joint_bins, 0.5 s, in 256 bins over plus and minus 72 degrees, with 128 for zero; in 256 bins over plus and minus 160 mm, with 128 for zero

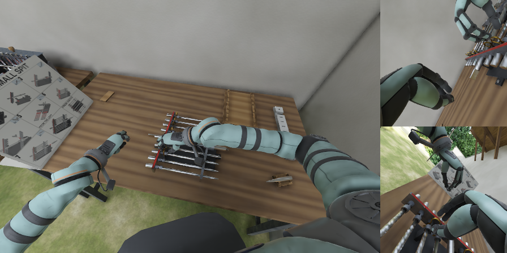R joints 41 45 -55 117 59 -46 21, 410 -18 114, 15 29 -95, 43 84 32, 18, tips 12 24 105, 17 55 106, 3 55 105. L joints 15 43 -33 124 19 -41 29, 466 123 137, 60 -16 -79, -57 61 -55, 3, tips 13 -31 104, 18 -47 105, 3 -47 105. Torso joints 291. Base. Camera 109 -20 614, 60 -17 -78, -25 -97 2

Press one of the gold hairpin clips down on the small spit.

160 116 115 115 157 87 149 57 128 128 128 128 128 128 128 128 128 128 128 128 128 128 128 128 12 128 128 128 128 128 128 128 128 128 128 128 128 128
